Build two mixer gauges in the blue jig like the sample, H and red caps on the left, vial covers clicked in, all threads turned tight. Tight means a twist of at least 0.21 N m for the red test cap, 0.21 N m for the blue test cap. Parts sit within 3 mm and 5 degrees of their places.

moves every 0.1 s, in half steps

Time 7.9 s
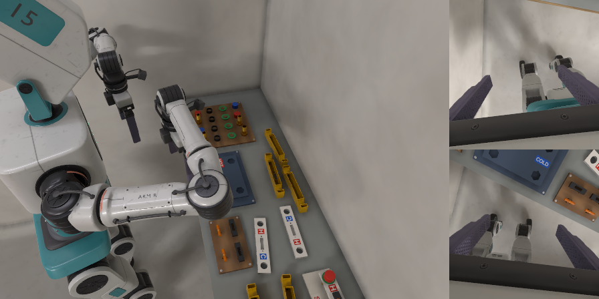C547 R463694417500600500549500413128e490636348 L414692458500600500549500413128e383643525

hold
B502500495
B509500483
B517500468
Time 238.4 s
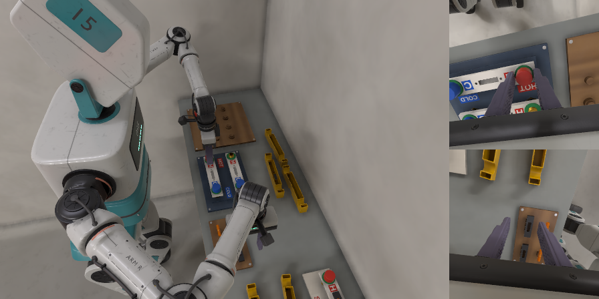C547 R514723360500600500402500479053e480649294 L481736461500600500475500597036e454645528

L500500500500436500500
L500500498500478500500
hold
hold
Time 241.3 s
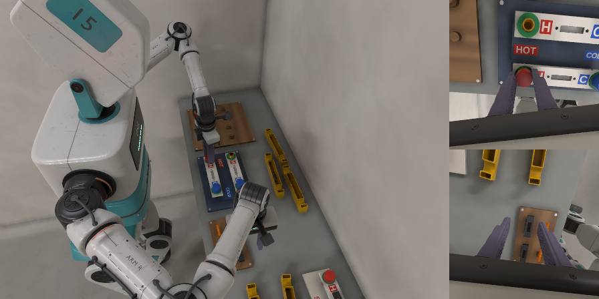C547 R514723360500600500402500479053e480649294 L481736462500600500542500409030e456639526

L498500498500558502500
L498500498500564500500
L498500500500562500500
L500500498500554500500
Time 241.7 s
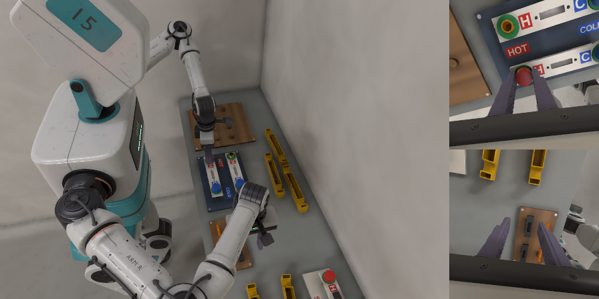C547 R514723360500600500402500479053e480648294 L481736461500600500500500400030e456638525

L500500498500546500500
L502500498500538500500
L502500498500528500511
hold
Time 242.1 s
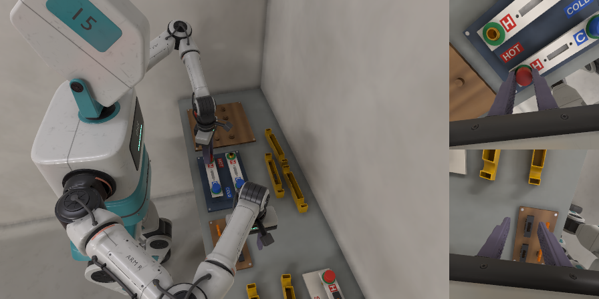C547 R514723360500600500402500479053e480648294 L481736462499600500473500404030e457637525

L500498498498506500500
hold
hold
hold
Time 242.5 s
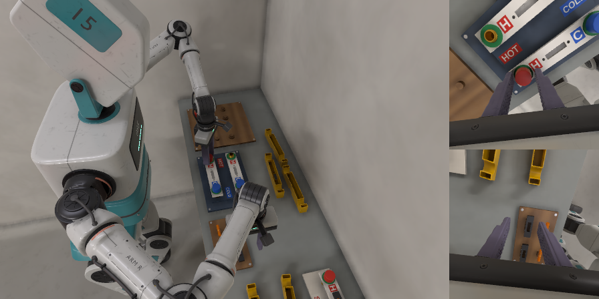C547 R514723360500600500402500479053e480648294 L481736461500600500471499404041e456637525

L500488500e501488494
L500474500
L500462500500498500500
L499458506500492500500
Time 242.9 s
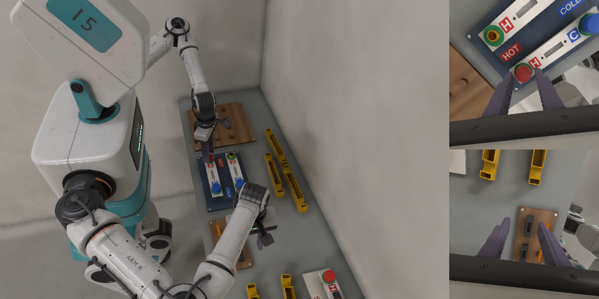C547 R514723360500600500402500479053e480649294 L481731461500600500471500404041e455634526

L496470522502470500500
L493484541502446500500
L487494565500424500500
L481498586500408500500
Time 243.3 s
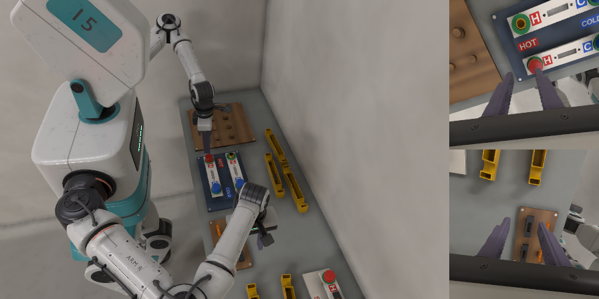C547 R514723360500600500402500479053e480649294 L479726470500600500510500400041e444635533

L478500606500402500500
L476500618500402500500
L476500622502402500500
L476500622502402500500
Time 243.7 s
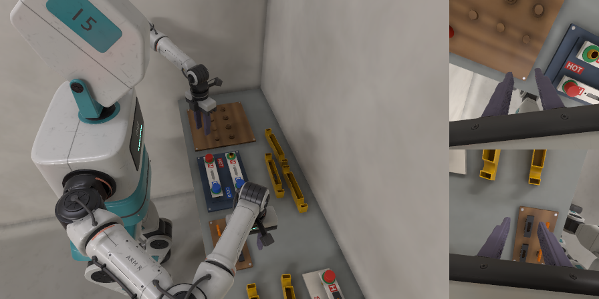C547 R514723360500600500402500479053e480649294 L474726495500600499576499435041e416644542

L476500622502402500500
L476500622502402500500
L478506620502400500500
L479512612502402500500
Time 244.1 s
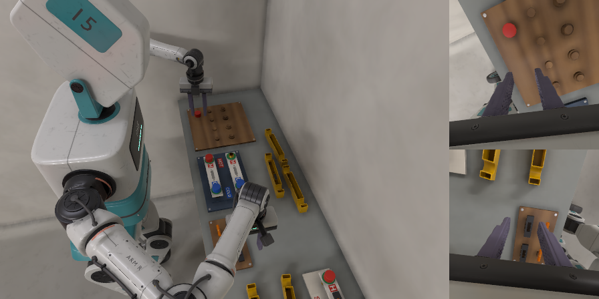C547 R514723360500600500402500479053e480649294 L468727522501600499600499506041e395652541

L482524594502408500500e471516491
L486536573502418500500e481510495
L492532549502440500500e494508497
L495520530502462500500
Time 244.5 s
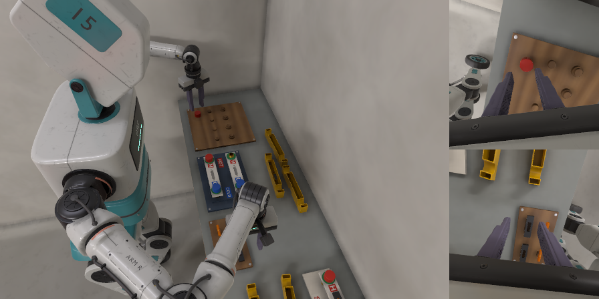C547 R514723360500600500402500479053e480648294 L465733538500600499578500562041e390655539

L500508514502482498500
hold
hold
hold
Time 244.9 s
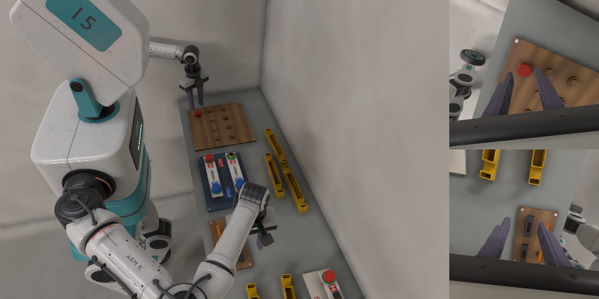C547 R514723360500600500402500479053e480648294 L464734540501600500573499569041e390655539

hold
L500508500500500502500
L500520502
L500534502
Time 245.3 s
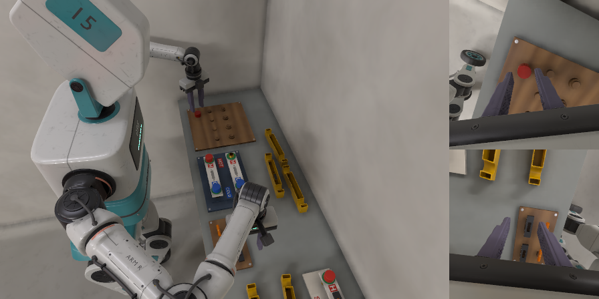C547 R514723360500600500402500479053e480648294 L464737540500600500573500569041e391655540

L500544500
L500536500e513482506
L500524500
L500514500
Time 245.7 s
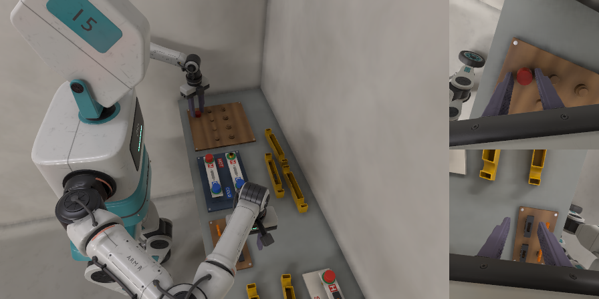C547 R514723360500600500402500479053e480649294 L464744540500600500573500568041e394652541

L502508500
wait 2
L500500500500500500460
L500500500500500500460
L500502500500500500460
hold
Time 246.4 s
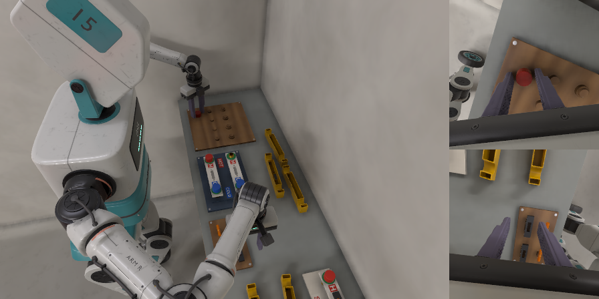C547 R514723360500600500402500479053e480649294 L465745540500600500573500568041e394652541

hold
L500500500500500500470
hold
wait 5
L500488500
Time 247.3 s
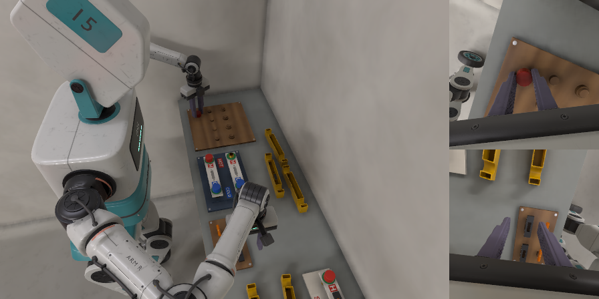C547 R514723360500600500402500479053e480649294 L464745540500600500573500568030e394652541

L501472496500496500500
L507452485500480500500
L513438472500458500500
L524440451500434500500
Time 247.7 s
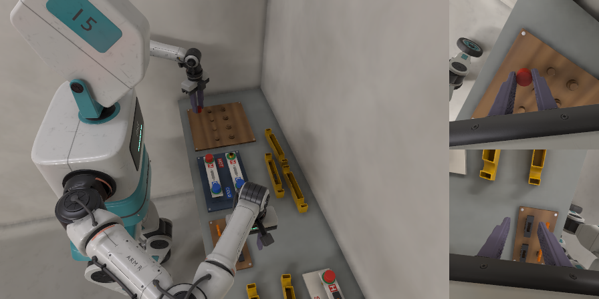C547 R514723360500600500402500479053e480649294 L467734536500600501555499584030e393652540

L536452433500416500500
L544470416500410500500
L548486405498410500500
L551496401498410500500
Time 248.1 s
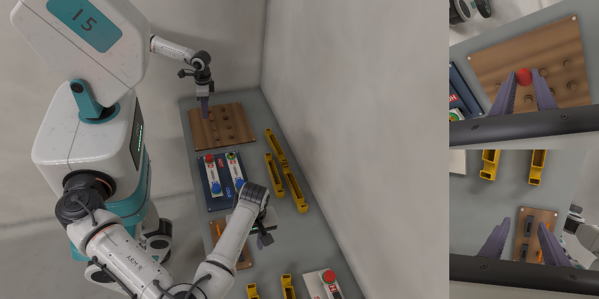C547 R514723360500600500402500479053e480649294 L477728516500600501490499600030e405649542

L551500401498410500500e596474494
L551500399500408500500e603470489
L554500397500406498500e605474481
L554502396498406498500e607480469
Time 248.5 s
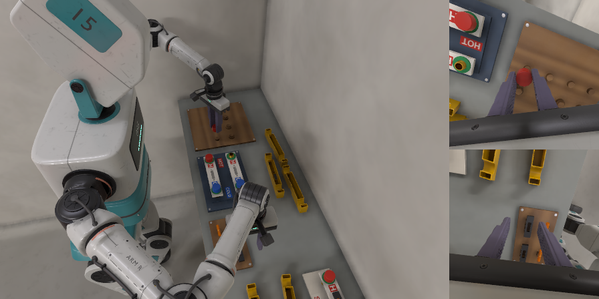C547 R514723360500600500402500479053e480649294 L489728494500600501428499570030e429643540

L554506394498404500500
L551508399500402500500
L546512408500402498500
L539514427498412498500
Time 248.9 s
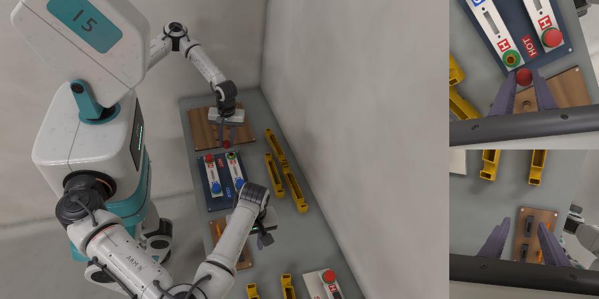C547 R514723360500600500402500479053e480649294 L499730472499600501400499504030e452641529

L527512446498428498500e549500464
L518508466498450498500
L509504483500474498500
L503502494500490500500
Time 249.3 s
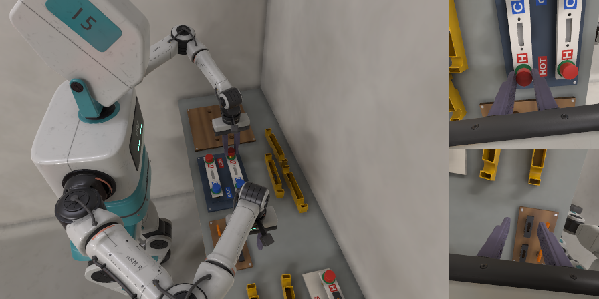C547 R514723360500600500402500479053e480648294 L503732466500600501404500472030e460641523

hold
hold
hold
L500502502
L500504502
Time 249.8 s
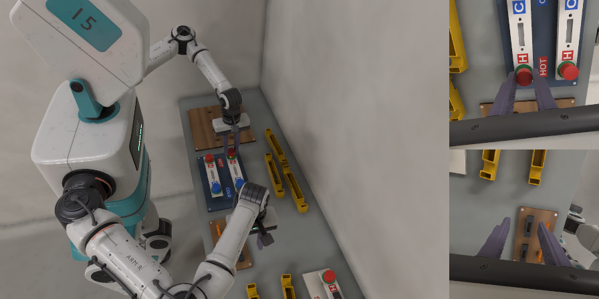C547 R514723360500600500402500479053e480648294 L503732466500600500404500472030e460641523

L500506500
L500506500
L500506500
L500506500
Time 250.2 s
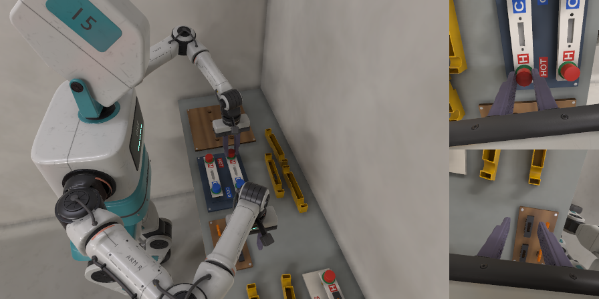C547 R514723360500600500402500479053e480648294 L503734466500600500404500472030e460642523

L500506500
hold
hold
L500504500500548500500
L500504500500596500500
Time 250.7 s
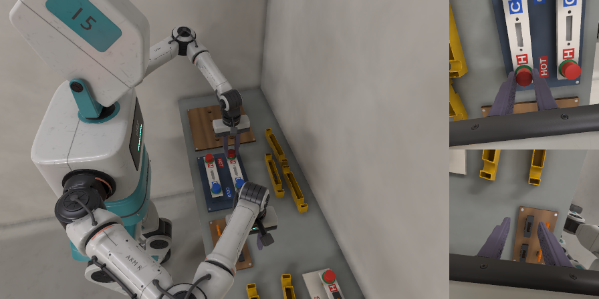C547 R514723360500600500402500479053e480648294 L503734466500600500401500486030e460642523

L498504500500612500500e500500500
L498504500500616500500
L500504500500616500500
L500504502500616500500e498496502
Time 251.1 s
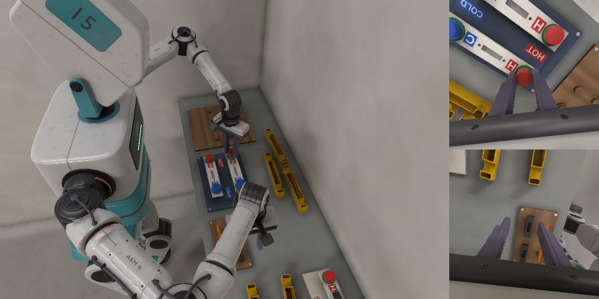C547 R514723360500600500402500479053e480648294 L503734466500600500425500566030e460642523

L500504502498616500500
L500504500500616500500
L500504500500616500500
L500504500500616500500e500494500
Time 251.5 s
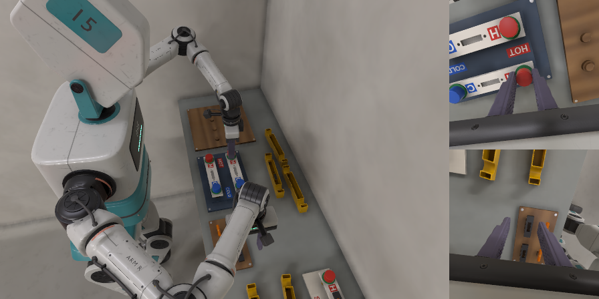C547 R514723360500600500402500479053e480649294 L503734466500600500504500600030e460642523

L500504500500614500500
L500504500500616500500
L500504500498616500500
L500504500498616500500e498498502
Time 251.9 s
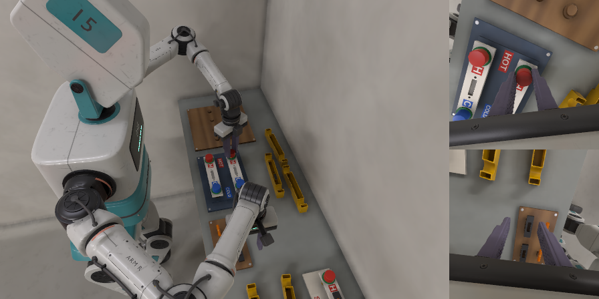C547 R514723360500600500402500479053e480649294 L503734466500600500579500561030e460642523

L500504500500616500500
L500504500500616500500
L500504500500616502500
L500504498500616500500e505496495
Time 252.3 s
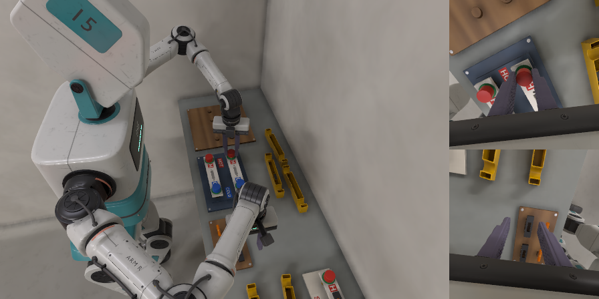C547 R514723360500600500402500479053e480649294 L503734466500600500598500478030e460642523

L500504498500616500500
L500504498500616500500
L500504498500614500500
L498504498500614500500
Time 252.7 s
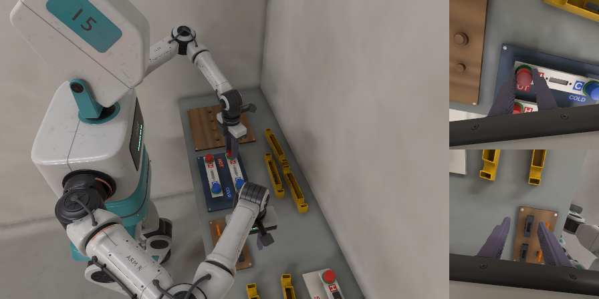C547 R514723360500600500402500479053e480649294 L503734466500600500546500411030e460641523

L498504498500616500500e500496500
L498504500500616500500
L498504500500616500500
L498504500500610502510
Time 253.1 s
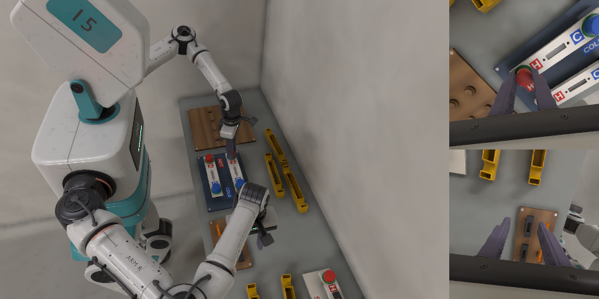C547 R514723360500600500402500479053e480649294 L503734466500600500461500408030e460641523

L498504500500576500507
L498504500500528500500
L498504500500464500500e500494500
L500500500500412500500
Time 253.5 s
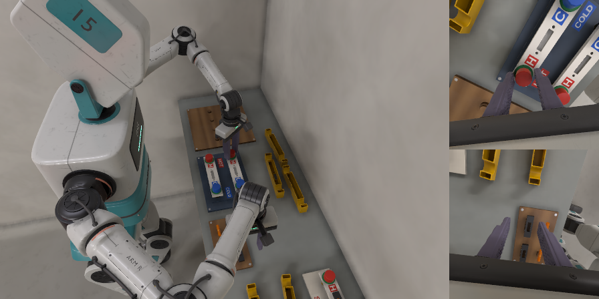C547 R514723360500600500402500479053e480649294 L503735466500600500444500417037e460641522

L500498500500390500500
L500500500500386500500
L500500502500384500500e500498500
L500500500500384500500
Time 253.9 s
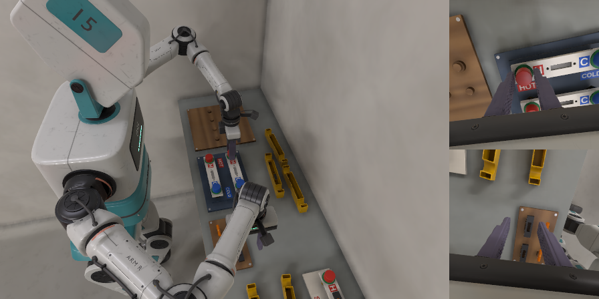C547 R514723360500600500402500479053e480649294 L503735466500600500526500403037e460641523

L500500500500384500500
L500500500500384500500e500500500
L500500500500386500500
L500500500500386500500
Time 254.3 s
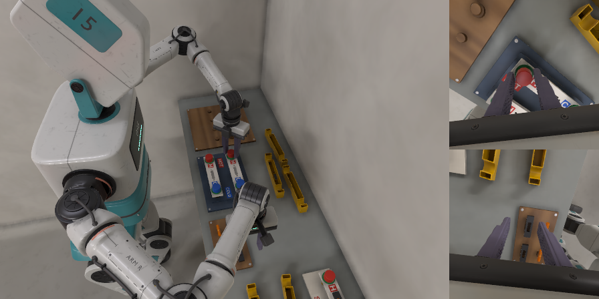C547 R514723360500600500402500479053e480649294 L503735466500600500591500459037e461642522

L500500500500384500500e500498500
L500500500498384500500
L500500500500386500500
L500500500500386500500e500500500
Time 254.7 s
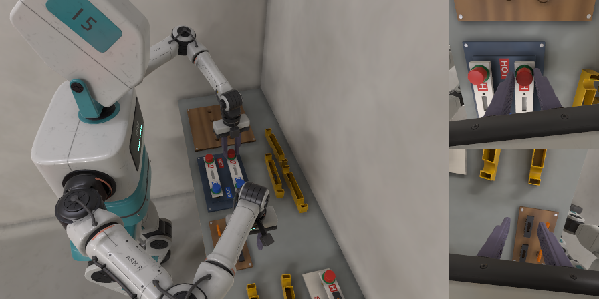C547 R514723360500600500402500479053e480649294 L503735466499600500589500545037e460642523

L502500498500384500500
L500500500500384500500
L500500500500386500500e500500500
L500500500500386500500
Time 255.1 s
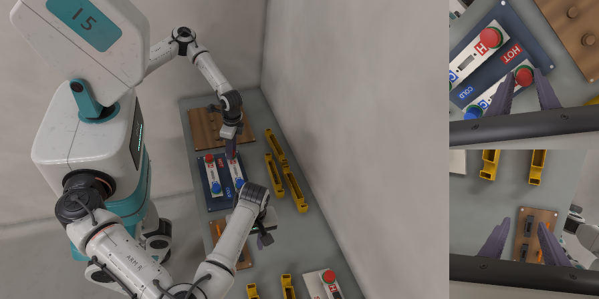C547 R514723360500600500402500479053e480648294 L503735466500600500522500598037e460642523

L500500500500384500500
L500500500502384500500e500496500
L500500500502386500500
L500500500500386500500
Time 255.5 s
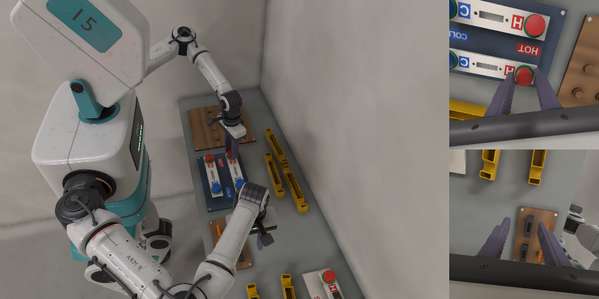C547 R514723360500600500402500479053e480649294 L503735466500600500438500579037e460642523

L500500500500384500500
L500500500500384500463e500500500
L500500500500384500500
L500500500500394500500
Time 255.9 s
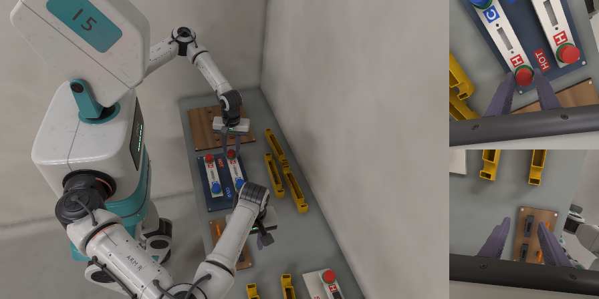C547 R514723360500600500402500479053e480649294 L503735466500600500400500501037e460643523

L500500500500434500500
hold
hold
hold
L500500500500500500500
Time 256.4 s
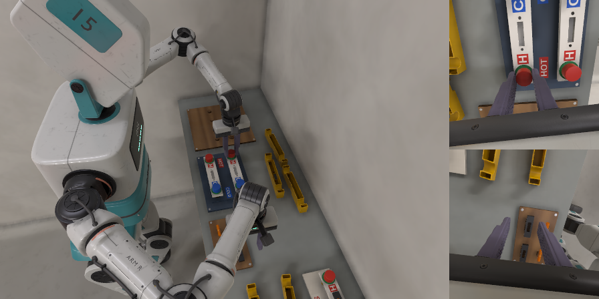C547 R514723360500600500402500479053e480649294 L503735466500600500404500472030e460643523

hold
hold
L500500500500548500500e503490496
L500500500500598500500
L500500500500612500500
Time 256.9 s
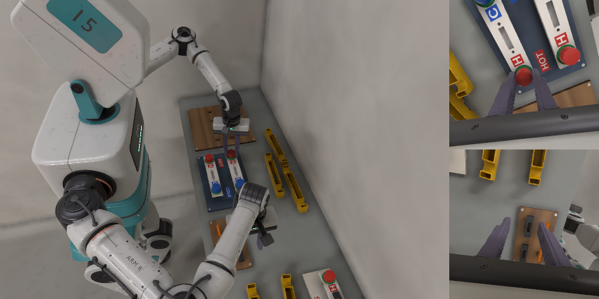C547 R514723360500600500402500479053e480649294 L503735466500600500402500520030e460642523

L500500500500612500500
L500500500500614500500e500496500
L500502500500614500500
L500500500500614500500
